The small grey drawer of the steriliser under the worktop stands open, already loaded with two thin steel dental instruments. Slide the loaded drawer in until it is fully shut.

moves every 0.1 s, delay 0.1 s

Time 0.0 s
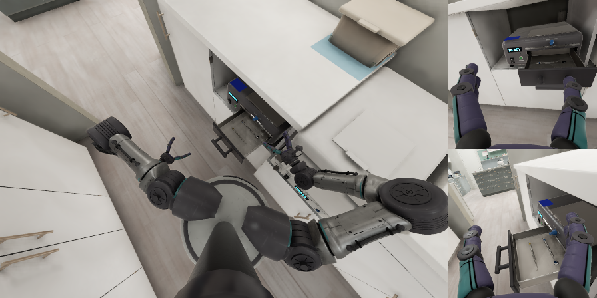C569 R551626313452507587587511547083t500450596i508549597m492549597e598579254 L454653315565507576572524435083t500550596i508451597m492451597e418599303

hold
L501500500500501501500t500496500i500504500m500504500
L503501501500502503500t500493500i500507500m500507500
L507502502501504507500t500490500i500510500m500510500
L511504504501506510500t500489500i500511500m500511500
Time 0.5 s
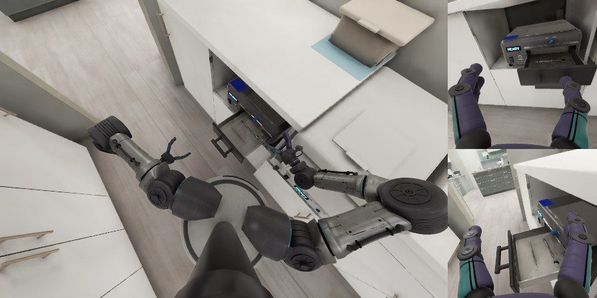C569 R551626313452507587587511547083t500450596i508549597m492549597e598579254 L456653316567510573569528433075t500543596i508458597m492458597e419598304

L514506505501508513500t500491500i500511500m500511500
L516506505502509515500t500493500i500510500m500510500
L517507505502509516500t500495500i500504500m500504500
L517508505501509516500t500495500i500504500m500504500
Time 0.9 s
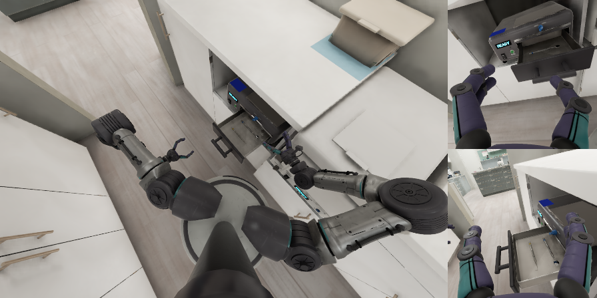C569 R551626313452507587587511547083t500450596i508549597m492549597e598579254 L463657318572524565552543426054t500534596i508469597m492469597e424594308

L516508504501509516500t500493500i500509499m500509499
L516508504502509516500t500504500i500501500m500501500
L516508505502510516500t500502500i500499500m500499500
L516508505501510516500t500500499i500498500m500498500
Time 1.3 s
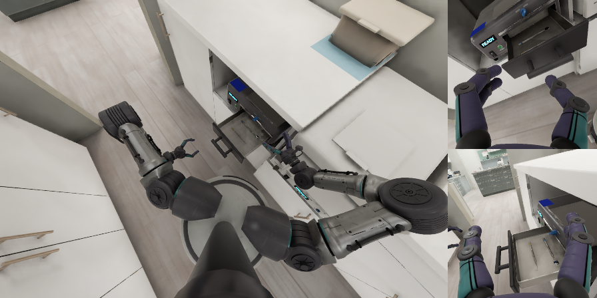C569 R551626313452507587587511547083t500450596i508549597m492549597e598579254 L470661320573540555529555421050t500533597i508472597m492472597e431591313

L516509504501509515500i500499500m500499500
L516509504502509515500
L516510505502509516500t500499500
L515511505501509516500
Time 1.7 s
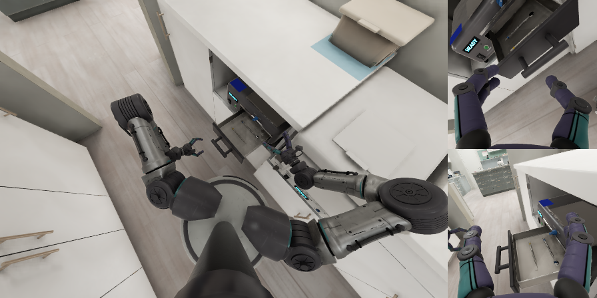C569 R551626313452507587587511547083t500450596i508549597m492549597e598579254 L477665322569556546504561420048t500530596i508471597m492471597e441588317

L515511504501509516500
L515511504502510516500
L514511504502510516500
L514512504501509516500
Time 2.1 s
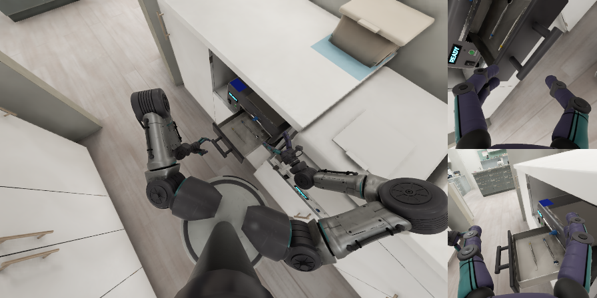C569 R551626313452507587587511547083t500450596i508549597m492549597e598579254 L483670323559571538477560423048t500530596i508471597m492471597e455586321

L514513504501509516500
L513513504502509515500
L512514504502509515500
L511514504502510516500
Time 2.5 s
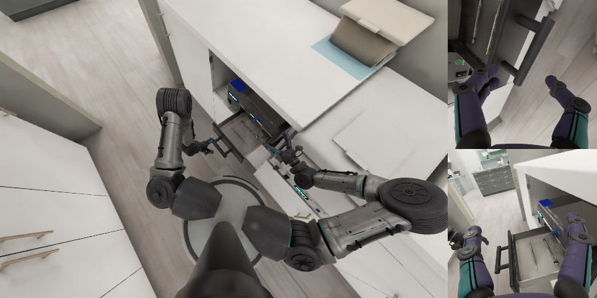C569 R551626313452507587587511547083t500450596i508549597m492549597e598579254 L489677325546583533454553429048t500530596i508471597m492471597e472587321

L510515504501510516500
L509516504501509516500
L508515503502508514500
L506513503502507512500
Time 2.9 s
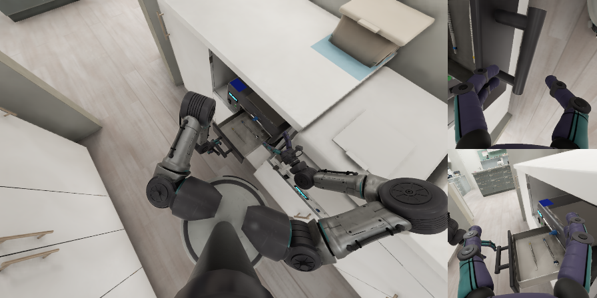C569 R551626313452507587587511547083t500450596i508549597m492549597e598579254 L492684327529591529433541438048t500530596i508471597m492471597e488590317

L503509502501505509500
L501506501500503505500
L500503501500502503500
hold
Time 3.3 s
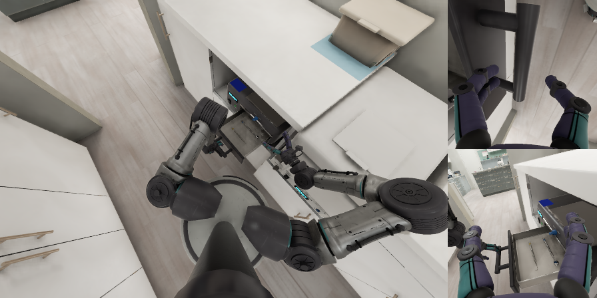C569 R551626313452507587587511547083t500450596i508549597m492549597e598579254 L493687327522593528426535443048t500530596i508471597m492471597e493592315

hold
L502504501t500498500i500502500m500502500
L503509502t500495500i500506500m500506500
L503512504t500492500i500509500m500509500
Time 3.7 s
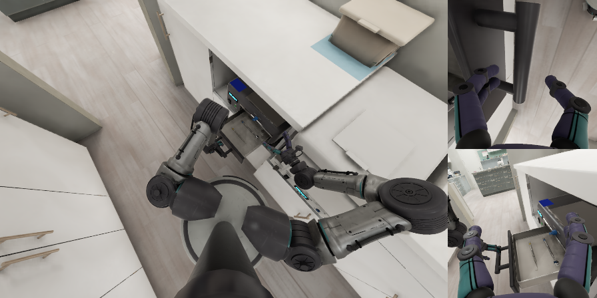C569 R551626313452507587587511547083t500450596i508549597m492549597e598579254 L494689328522593528426535443044t500528596i508473597m492473597e494594315

L503513504t500489500i500511500m500511500
L503511503t500488500i500512500m500512500
L502508502t500488500i500512500m500512500
L501504501t500495499i500505499m500505499
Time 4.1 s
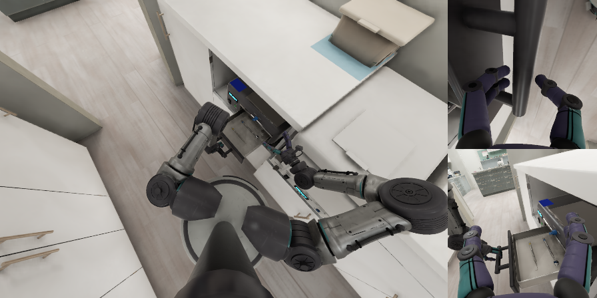C569 R551626313452507587587511547083t500450596i508549597m492549597e598579254 L495694329522593528426535443020t500516596i508485597m492485597e494599316

L500501501t500482491i500515494m500515494
L501501501t500470479i500525486m500525486
L503500502t500466470i500530480m500530480
L506500505i500529481m500529481
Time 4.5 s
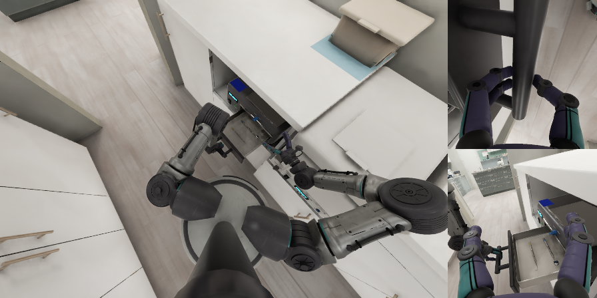C569 R551626313452507587587511547083t500450596i508549597m492549597e598579254 L495694330522593528426535443016t500514595i508487596m492487596e494599316

L510500508501500499500i500530481m500530481
L515499512t500467472
L521499516501500499500
L528499521501500498500
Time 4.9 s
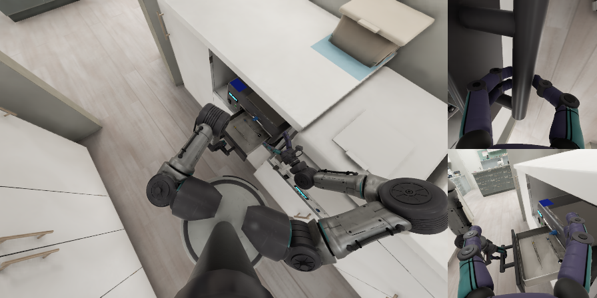C569 R551626313452507587587511547083t500450596i508549597m492549597e598579254 L503694336523593529426536443015t500514595i508487596m492487596e495599316

L532499525501500498500
L534499526
L535499527502500498500
L535500527
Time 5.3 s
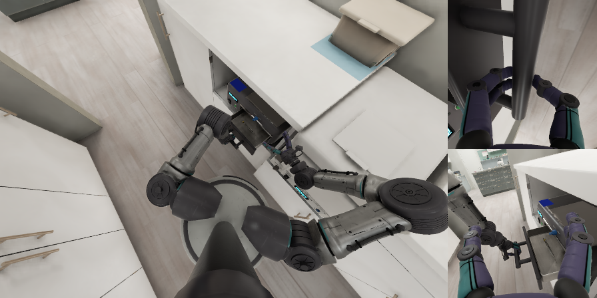C569 R551626313452507587587511547083t500450596i508549597m492549597e598579254 L515694345525592531427538444015t500514595i508487596m492487596e496602316

L533499525501500498500
L529499522501500498500
L525499519
L520499515501500499500
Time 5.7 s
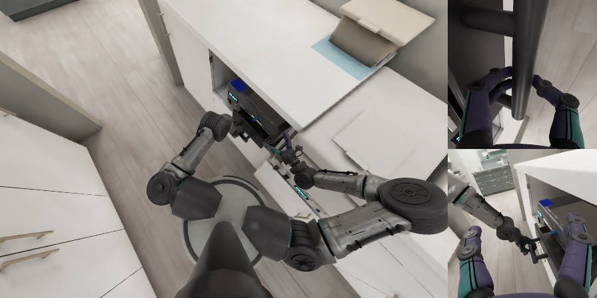C569 R551626313452507587587511547083t500450596i508549597m492549597e598579254 L528694355526591531427540444015t500513595i508487596m492487596e495611316

L516499512
L513499510
L511499509
L508499506
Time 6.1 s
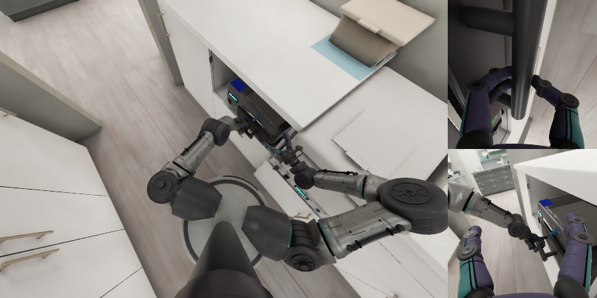C569 R551626313452507587587511547083t500450596i508549597m492549597e598579254 L534694359526591532428540444015t500514594i508487596m492487596e495618314

L506499505
L505499504501500499500i500527482m500527482
L504499503i500524484m500524485
hold
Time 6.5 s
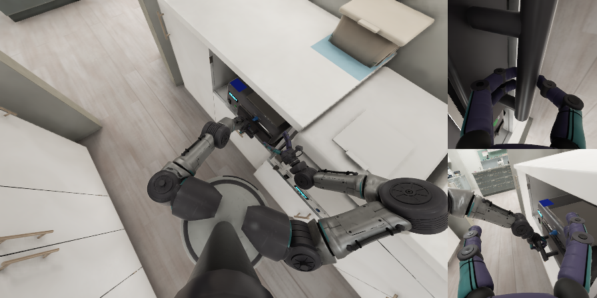C569 R551626313452507587587511547083t500450596i508549597m492549597e598579254 L535694360526591532428540444016t500518595i508491595m492491595e496620314

hold
L502500502t500468481i500518490m500518490
L501500501t500488496i500507497m500506497
L500500500t500501500i500501500m500501500
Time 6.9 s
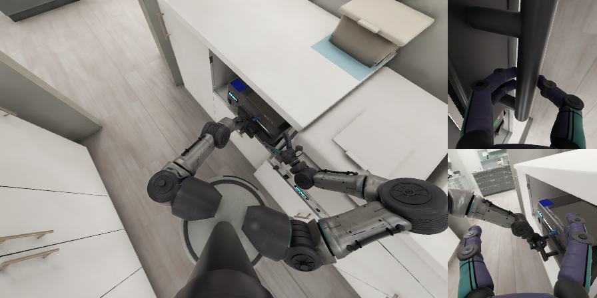C569 R551626313452507587587511547083t500450596i508549597m492549597e598579254 L535694360527591532428541444016t500518595i508491595m492491595e496620314

L499500499i500500499m500499500
L498500498t500501500i500499500
L498500498
L497496498t500503500i500498499m500498499
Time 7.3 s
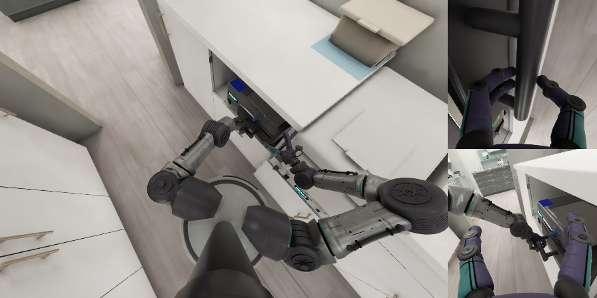C569 R551626313452507587587511547083t500450596i508549597m492549597e598579254 L534694360527591532428542444021t500520595i508488596m492488596e495618314

L496492496t500507501i500492500m500492500
L493485492t500510501i500484500m500484500
L490478489t500512501i500482501m500482501
L483474483t500513501i500484501m500484501
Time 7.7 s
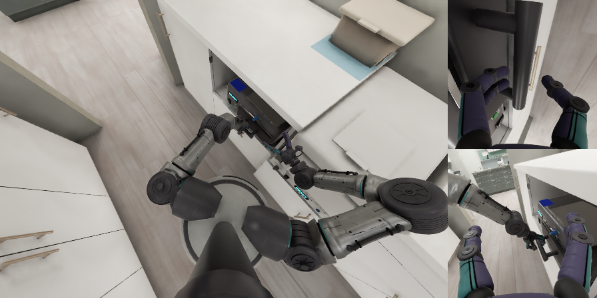C569 R551626313452507587587511547083t500450596i508549597m492549597e598579254 L531688357527591533428542444043t500529596i508475596m492475596e496607315

L476473478t500513500i500487500m500487500
L471475475t500513500i500488500m500488500
L469479474t500512500i500488500m500488500
L472485476t500509500i500488500m500488500
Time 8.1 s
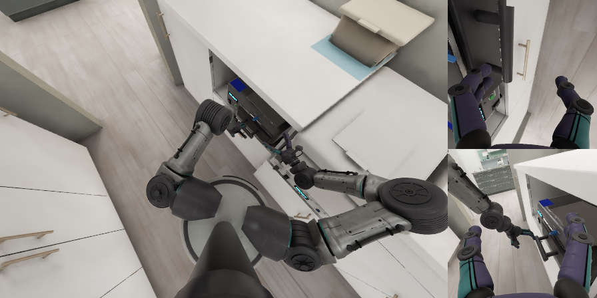C569 R551627313452507587587511547083t500450596i508549597m492549597e598579254 L520677347527590533428542445074t500545596i508460597m492460597e495588313

L477490480i500491500m500491500
L485494486
L491496492
hold
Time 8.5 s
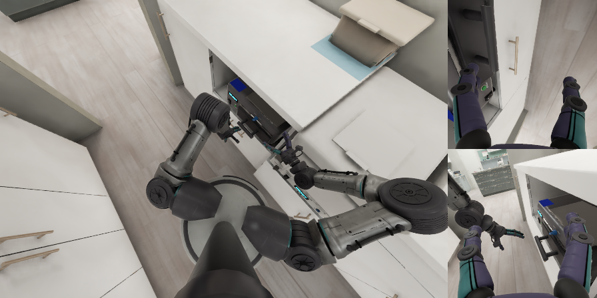C569 R551626313452507587587511547083t500450596i508549597m492549597e598579254 L512674340527590533428542444083t500550596i508451597m492451597e493582311

L498500499
hold
hold
hold
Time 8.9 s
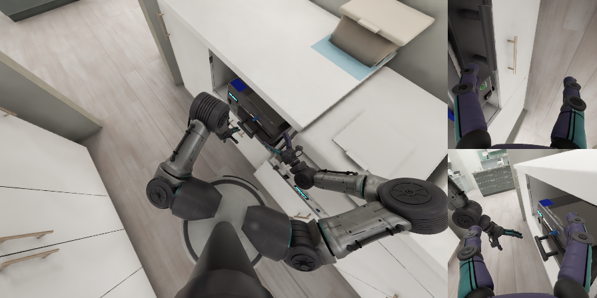C569 R551626313452507587587511547083t500450596i508549597m492549597e598579254 L512674340527591532428542444083t500550596i508451597m492451597e493582311

hold
hold
hold
hold
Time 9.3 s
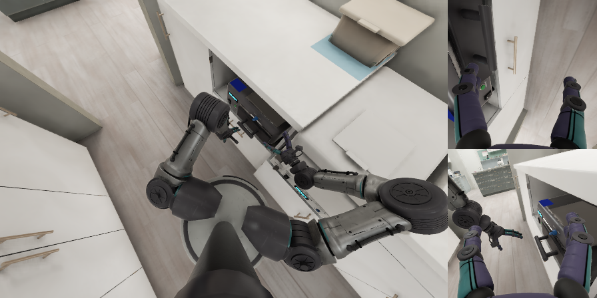C569 R551626313452507587587511547083t500450596i508549597m492549597e598579254 L512674340527591532428542444083t500550596i508451597m492451597e493582311

hold
hold
hold
hold
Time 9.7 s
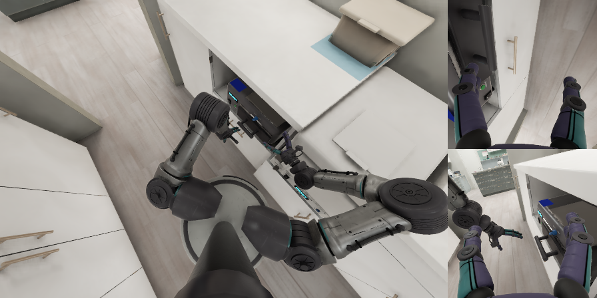C569 R551626313452507587587511547083t500450596i508549597m492549597e598579254 L512674340527591532428542444083t500550596i508451597m492451597e493582311

done
